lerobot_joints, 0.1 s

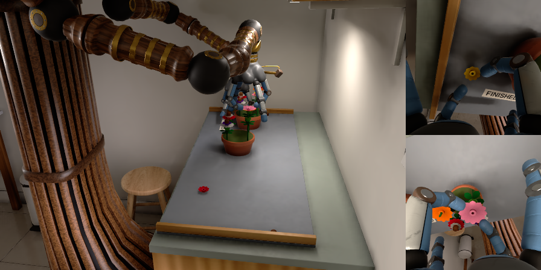R joints 14 72 -84 98 -107 98 54, 602 102 1050, 0 -1 -100, -88 -48 0, 45, tips 0 -34 164, 122 0 174, 0 30 163, -122 0 174. L joints 83 83 -119 101 -97 59 -6, 538 533 876, 4 -12 -99, 89 -45 9, 43, tips 0 31 162, 146 0 157, 0 -32 163, -143 0 160. Torso joints 447. Base. Camera 631 -1174 1511, -15 90 -41, 99 15 -3
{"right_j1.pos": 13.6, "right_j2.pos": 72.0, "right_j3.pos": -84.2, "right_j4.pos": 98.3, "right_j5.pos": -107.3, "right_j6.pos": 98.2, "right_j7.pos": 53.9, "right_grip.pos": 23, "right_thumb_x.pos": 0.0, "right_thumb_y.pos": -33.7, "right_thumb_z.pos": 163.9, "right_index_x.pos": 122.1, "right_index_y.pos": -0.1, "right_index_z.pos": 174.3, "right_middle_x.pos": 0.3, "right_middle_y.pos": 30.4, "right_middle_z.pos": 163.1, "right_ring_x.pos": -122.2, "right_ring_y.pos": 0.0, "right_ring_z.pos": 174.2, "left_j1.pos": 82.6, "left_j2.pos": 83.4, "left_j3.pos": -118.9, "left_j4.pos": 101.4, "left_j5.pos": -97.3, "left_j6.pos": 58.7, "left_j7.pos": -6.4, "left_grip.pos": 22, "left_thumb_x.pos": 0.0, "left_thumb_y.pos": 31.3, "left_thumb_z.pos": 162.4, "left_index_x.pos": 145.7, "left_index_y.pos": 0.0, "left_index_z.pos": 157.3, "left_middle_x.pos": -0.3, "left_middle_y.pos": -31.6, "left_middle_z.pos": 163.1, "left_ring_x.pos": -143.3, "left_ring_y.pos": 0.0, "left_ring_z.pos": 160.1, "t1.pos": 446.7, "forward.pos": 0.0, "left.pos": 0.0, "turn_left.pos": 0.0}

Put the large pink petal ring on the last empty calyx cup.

{"right_j1.pos": 13.7, "right_j2.pos": 71.8, "right_j3.pos": -84.4, "right_j4.pos": 98.3, "right_j5.pos": -107.6, "right_j6.pos": 98.0, "right_j7.pos": 53.8, "right_grip.pos": 15, "right_thumb_x.pos": 0.0, "right_thumb_y.pos": -30.0, "right_thumb_z.pos": 161.7, "right_index_x.pos": 122.0, "right_index_y.pos": -0.1, "right_index_z.pos": 174.3, "right_middle_x.pos": 0.3, "right_middle_y.pos": 25.6, "right_middle_z.pos": 160.0, "right_ring_x.pos": -122.1, "right_ring_y.pos": 0.0, "right_ring_z.pos": 174.3, "left_j1.pos": 82.6, "left_j2.pos": 83.1, "left_j3.pos": -119.3, "left_j4.pos": 101.2, "left_j5.pos": -97.8, "left_j6.pos": 58.1, "left_j7.pos": -7.4, "left_grip.pos": 22, "left_thumb_x.pos": 0.0, "left_thumb_y.pos": 31.3, "left_thumb_z.pos": 162.5, "left_index_x.pos": 145.6, "left_index_y.pos": 0.0, "left_index_z.pos": 157.4, "left_middle_x.pos": -0.3, "left_middle_y.pos": -31.7, "left_middle_z.pos": 163.0, "left_ring_x.pos": -146.5, "left_ring_y.pos": 0.0, "left_ring_z.pos": 156.9, "t1.pos": 446.6, "forward.pos": 0.0, "left.pos": -0.1, "turn_left.pos": 0.0}
